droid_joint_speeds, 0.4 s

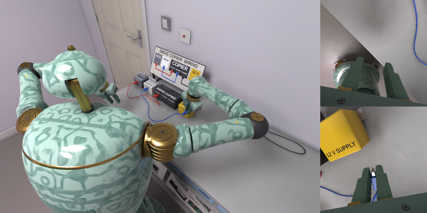R joints 104 74 -91 122 118 -91 121, 458 -300 106, 14 18 -97, -70 -68 -22, 10. L joints 120 44 -104 127 113 -80 107, 447 116 136, 18 -22 -96, 0 -98 22, 36. Torso joints 231. Base. Camera -221 -322 779, 71 18 -68, 20 -98 -5

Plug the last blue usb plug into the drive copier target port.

[-0.25, -0.36, 0.06, 0.25, -0.79, 0.91, 0.11, 1.00, -0.54, -0.18, 0.37, -0.52, 0.19, 0.44, -1.18, 0.67, 0.002, 0.000, 0.000, 0.000]
